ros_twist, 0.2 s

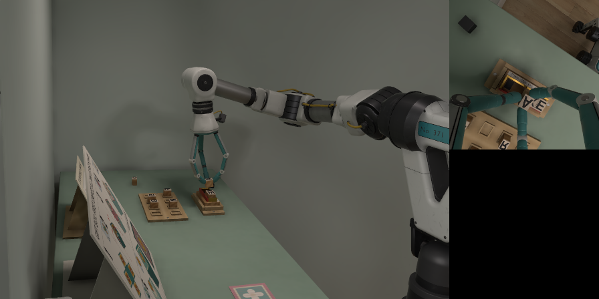R 356 -554 883, -13 6 -99, 11 99 4, 16, tips 0 -11 197, 16 6 198, -15 5 198. Base. Camera 911 639 1331, -43 -86 -26, -90 43 8

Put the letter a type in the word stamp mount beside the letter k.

twist: {linear: {x: 0.001, y: -0.003, z: -0.038}, angular: {x: 0.00, y: 0.00, z: 0.00}}
gripper: {position: 0.002}
thumb: {thumb_x: 0.000, thumb_y: 0.000, thumb_z: 0.000}
index: {index_x: 0.000, index_y: 0.000, index_z: 0.000}
middle: {middle_x: 0.000, middle_y: 0.000, middle_z: 0.000}
cmd_vel: {linear: {x: 0.000, y: 0.000}, angular: {z: 0.00}}
